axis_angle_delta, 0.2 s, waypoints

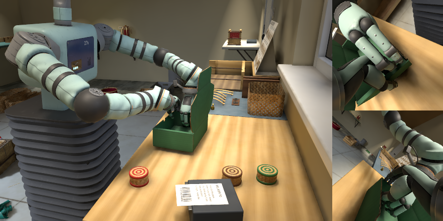R 449 90 872, 8 43 -90, 17 88 43, 32, tips 12 18 105, 18 63 105, 3 61 105. L 499 107 835, 3 34 -94, 6 94 35, 26, tips 13 -18 105, 17 -56 105, 3 -56 105. Base. Camera 702 -930 1279, -25 90 -35, 96 26 -2

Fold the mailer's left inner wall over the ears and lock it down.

right position: 0.1 -0.1 -1.2; rotation: -1.00 0.08 -0.01 1.7; gripper: 1.6; thumb: 0.0 0.0 0.0; index: 0.0 -1.3 -0.2; middle: 0.0 0.0 0.0
left position: 0.1 0.0 -0.1; rotation: 0.21 0.97 -0.11 0.1; gripper: 2.5; thumb: 0.0 -0.1 0.0; index: 0.0 0.0 0.0; middle: 0.0 0.0 0.0
base: 0.0 0.0 0.0
